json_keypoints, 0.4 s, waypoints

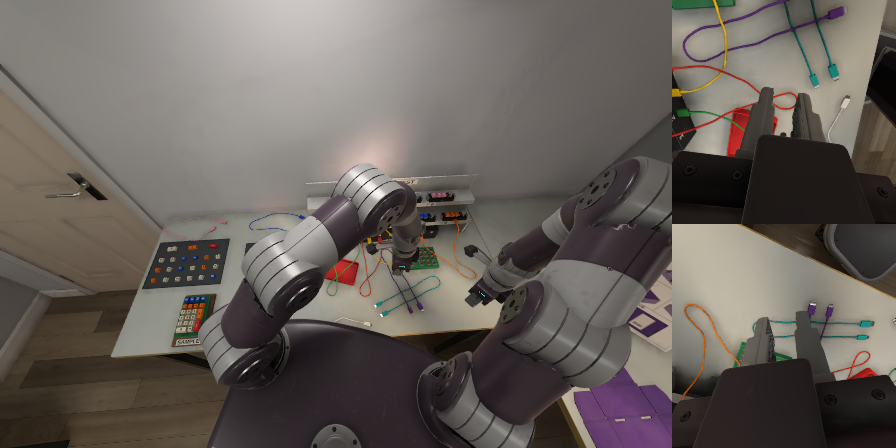R 336 -314 214, -1 -2 -100, -77 63 0, 23. L 398 -99 182, 1 -7 -100, -100 -6 -1, 21. Base. Camera 14 14 904, 57 13 -81, 22 -97 0
{"right": {"points": [337.6, -311.7, 333.7, 352.6, -327.8, 213.8, 319.1, -300.3, 213.7]}, "left": {"points": [395.9, -89.9, 302.0, 377.1, -99.8, 182.1, 418.1, -97.4, 182.6]}, "base": [0.0, 0.0, 0.000]}

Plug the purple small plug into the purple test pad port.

{"right": {"points": [302.8, -356.9, 329.6, 307.1, -377.8, 209.5, 293.4, -336.7, 209.7]}, "left": {"points": [365.5, -149.1, 258.1, 343.8, -146.3, 138.3, 378.8, -167.8, 138.5]}, "base": [0.1, -0.1, 0.000]}
